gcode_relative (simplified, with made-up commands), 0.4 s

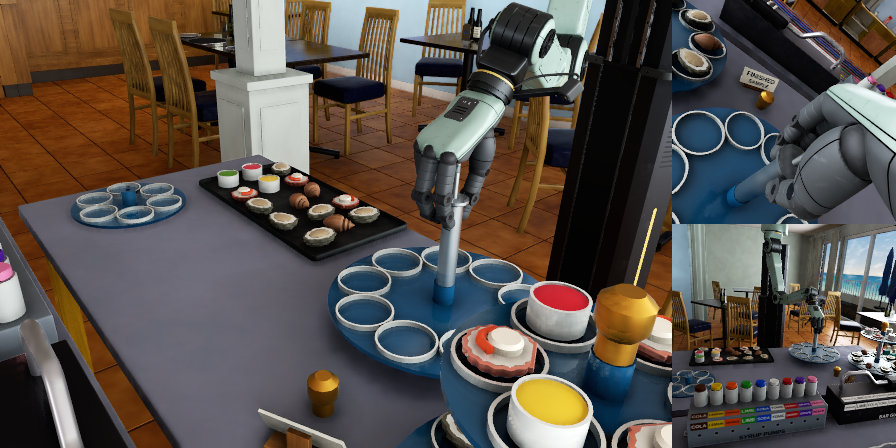R 530 383 193, 0 0 -100, 95 32 0, 18, tips 18 36 148, 30 74 149, 7 73 148, -14 51 68. Base. Camera 903 1034 517, -27 -86 -43, -96 29 1

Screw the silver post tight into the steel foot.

G91 G1 X0.0 Y0.1 Z0.0 A-0.3 B0.0 C-9.9 S3.2
